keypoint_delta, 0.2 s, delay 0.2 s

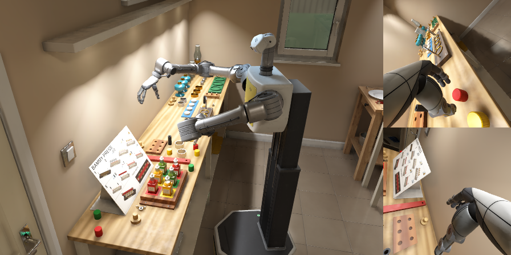R -267 751 1764, 0 100 0, -85 0 -53, 104, tips 9 -10 133, 25 112 135, 6 113 135, -11 113 131. L 25 1005 1677, -26 97 2, -8 0 -100, 53, tips 13 -16 134, 25 -85 135, 7 -85 135, -11 -43 71. Base. Camera 1915, 0 48 88, 100 0 0

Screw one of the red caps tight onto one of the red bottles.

R500500500r500500500 L501522500501499512500499491t501495500i500506500m500506500r500500500 B500500500
